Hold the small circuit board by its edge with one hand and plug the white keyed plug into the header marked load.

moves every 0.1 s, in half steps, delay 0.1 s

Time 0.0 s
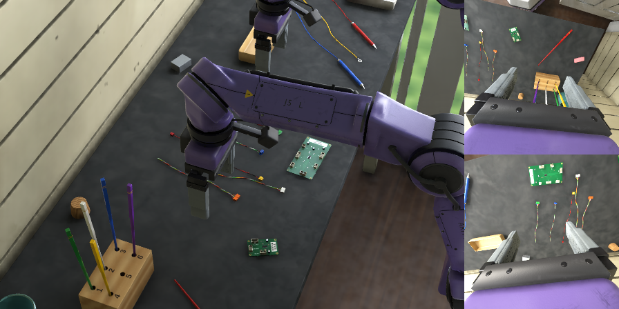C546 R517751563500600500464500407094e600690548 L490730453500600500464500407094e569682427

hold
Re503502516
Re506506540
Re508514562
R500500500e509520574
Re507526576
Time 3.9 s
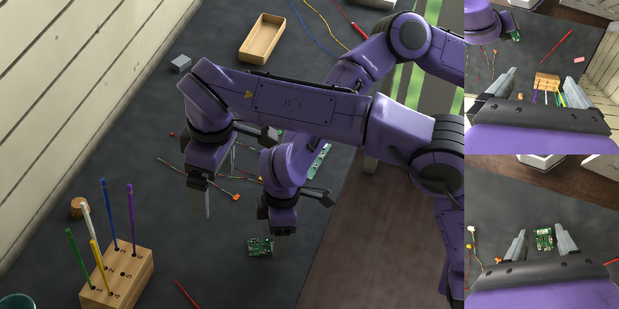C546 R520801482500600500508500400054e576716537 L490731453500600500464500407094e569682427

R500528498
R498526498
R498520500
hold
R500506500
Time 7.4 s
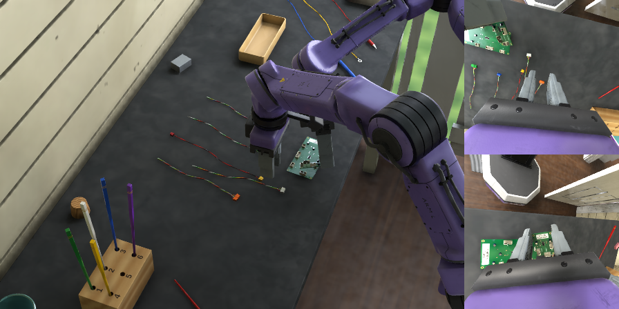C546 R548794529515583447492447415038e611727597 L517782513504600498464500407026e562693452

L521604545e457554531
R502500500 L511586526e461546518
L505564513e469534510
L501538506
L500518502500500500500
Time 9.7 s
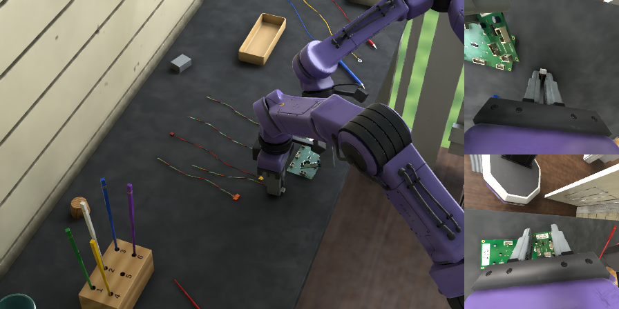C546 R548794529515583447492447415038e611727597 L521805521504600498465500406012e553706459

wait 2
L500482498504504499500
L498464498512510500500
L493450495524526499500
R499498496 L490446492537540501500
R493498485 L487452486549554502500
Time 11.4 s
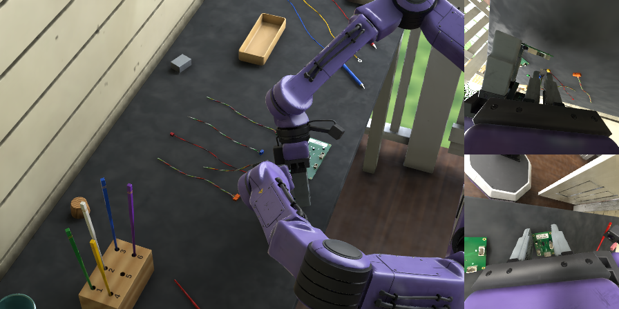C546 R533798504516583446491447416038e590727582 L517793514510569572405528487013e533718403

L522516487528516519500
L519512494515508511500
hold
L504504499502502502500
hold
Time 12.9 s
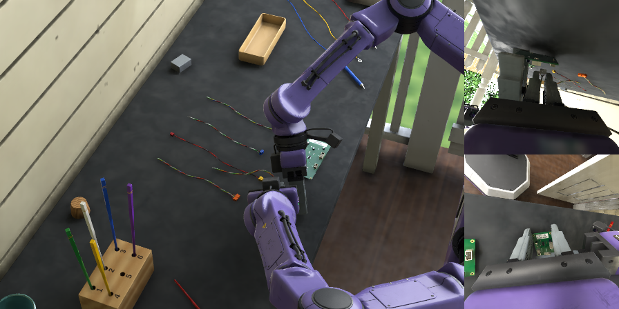C546 R532801502515583446491447416038e588729580 L520796512511558581402518501013e532732392

L504514489
L502512491
L503510493
L501508496
L501508496
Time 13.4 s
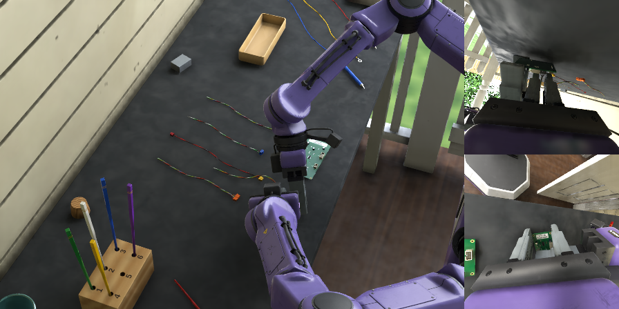C546 R532801502515583446491447416038e588729580 L521798510511558581401517501013e532733391

L501508496
L501508494
L501510494
L502512491
L502514489498500500500
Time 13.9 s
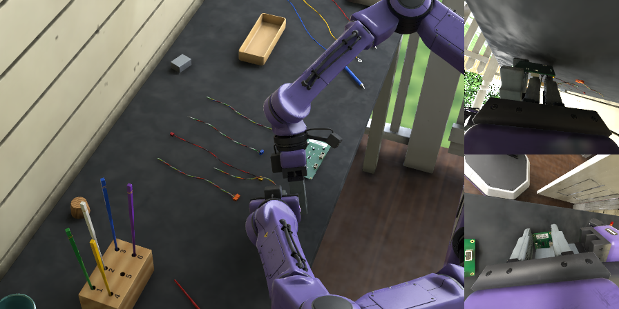C546 R532801502515583446491447416038e588729580 L521799509511558581401517501013e532734390

L502518489
L504520487
L504520487
hold
hold
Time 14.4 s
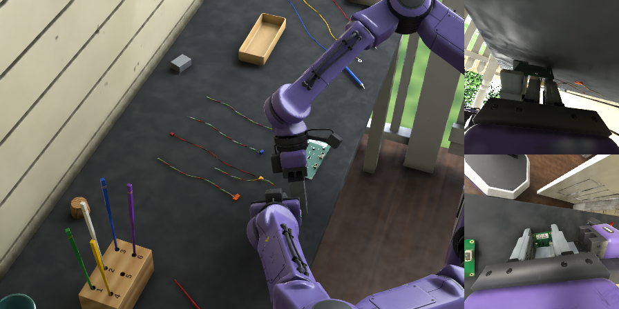C546 R533801502515583446492447416038e588729580 L521800509510557582401516501013e532735389

L501512494
L501508496
L500504500
L498500502
L499498504
L499496504
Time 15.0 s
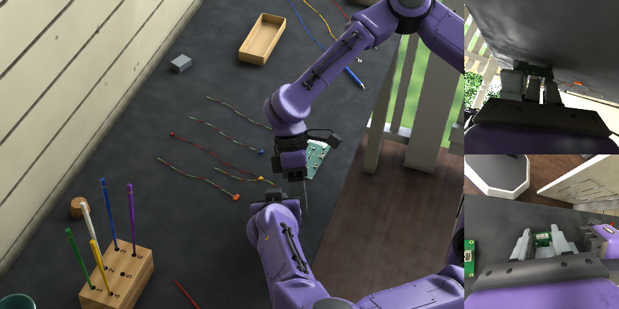C546 R533801502515583446491446416038e588729580 L521800509511558581401517501013e532734389

R498500502 L499496504
hold
hold
hold
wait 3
L500498500500500500510
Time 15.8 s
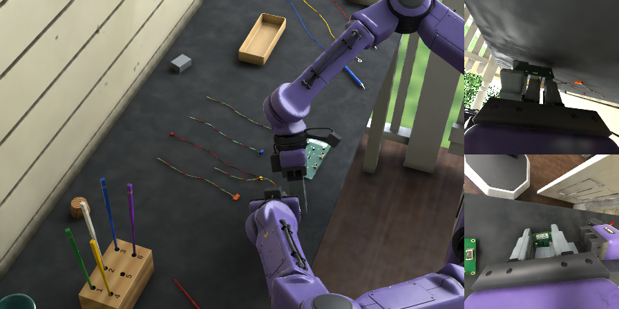C546 R532801502515583446491447416038e588728580 L521800509511559580401517501013e532733390

L500498500500500500507
hold
hold
L497494495498500500500
L491480484492500502500
L476464470482500504500e517456493
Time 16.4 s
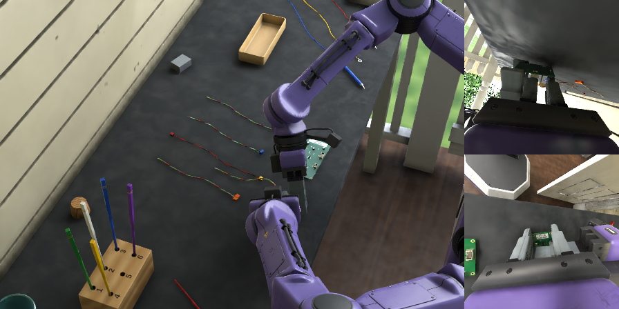C546 R532801502515583446491447416038e588729580 L521799509511559580401517501020e532733390

L453448459468500504500e521436502
R500500500504500501500 L427442453456500505500
R500502500511498502500 L405442456448500506500
R500502500522498506500 L403450463448500506500
R502504500530498508500 L411460471455500507500
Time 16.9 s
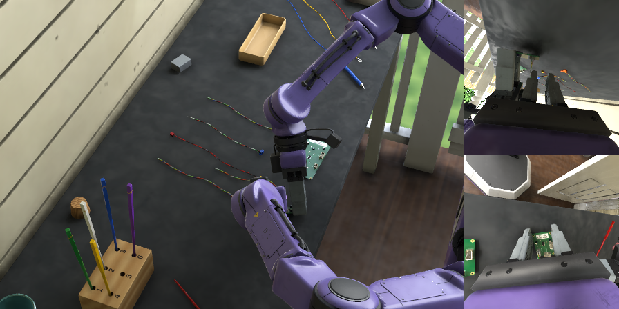C546 R532801502515584448491449414038e587727578 L510790501509576564401513498020e536719394

R502506500539498511500 L435472481466500505500
R502508500545496511500 L461482489
R502510500549496512500
R500512500551496512500
R500514500549496512500e486450419
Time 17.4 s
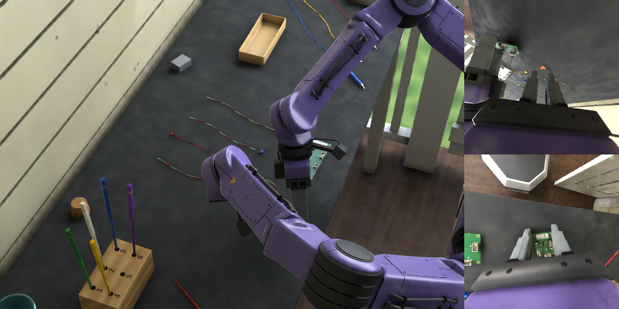C546 R533802502510595470496470405038e585718570 L500785498507586550401511496020e536715400

R500514500543496512500e488460423
R500512500536498509500e491470435
R500510500528498507500
R502508500519498504500 L500500500
hold
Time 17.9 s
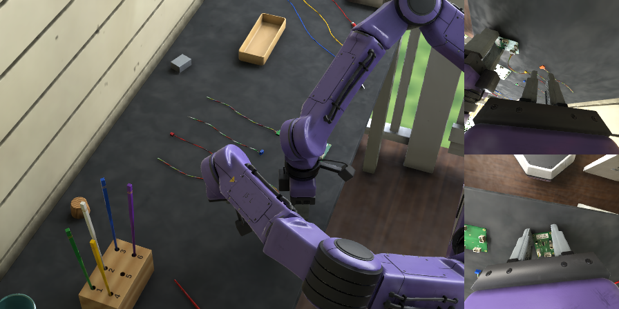C546 R533805502503600498499498400038e583710555 L499785498507587550401510495020e536714401

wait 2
R500500502500500500500
hold
R500500502500500500513
hold
R500500500
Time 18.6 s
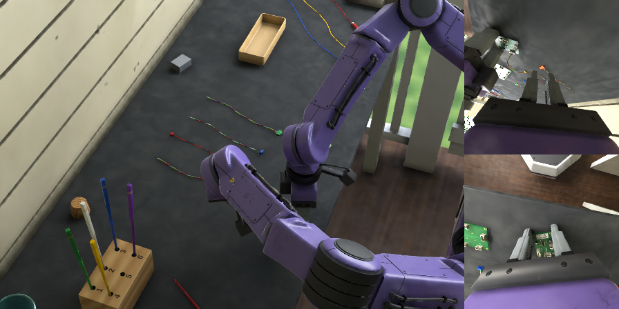C546 R533805502502600502499502400038e583709553 L499785498507587550401510495020e536715400

hold
hold
hold
R500498500
R500484500
R500464500
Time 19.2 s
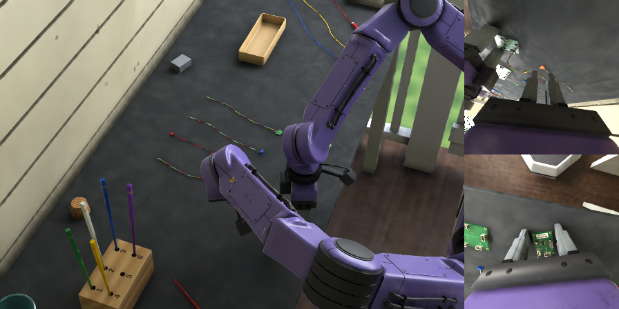C546 R533805502502600502499502400051e583709553 L499785498507587550401510495020e536715400

R500438500
R502420500
R502416500e527470505
R502426500e524476505
R500450500e515486503
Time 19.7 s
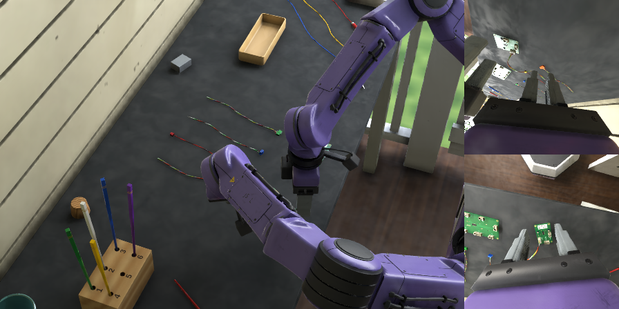C546 R533793502502600502499502400051e587704553 L499785498507587550401510495020e536715400

Re506492501
hold
hold
R500500500
hold
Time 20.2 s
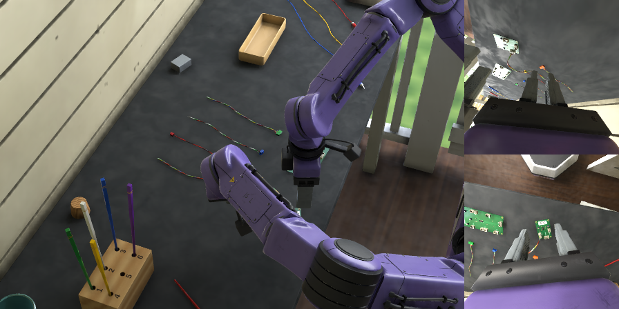C546 R533788502502600502499502400051e589702554 L499785498507587550401510495020e536715400

hold
hold
hold
hold
hold
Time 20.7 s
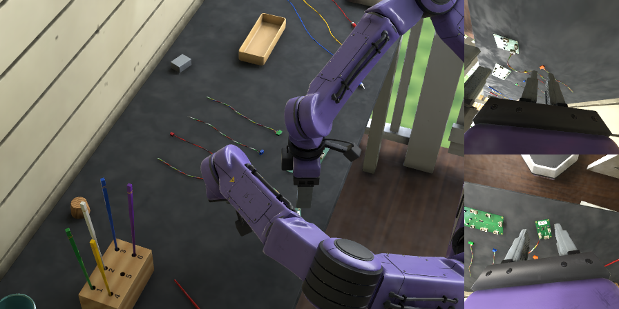C546 R533788502502600502499502400051e589702554 L499785498507587550401510495020e536715400

done
